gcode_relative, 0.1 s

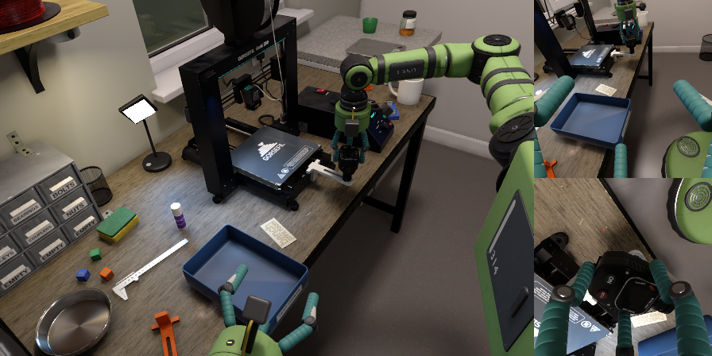R 362 -465 892, 0 1 -100, -90 43 0, 63. L 416 71 1044, -4 -97 -24, -95 -3 30, 102. Camera 316 343 1511, 25 -71 -65, -96 -27 -7

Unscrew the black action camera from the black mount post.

T1 G91 G1 X3.0 Y2.7 Z0.1 A0.1 B-0.7 C12.8 S58.1
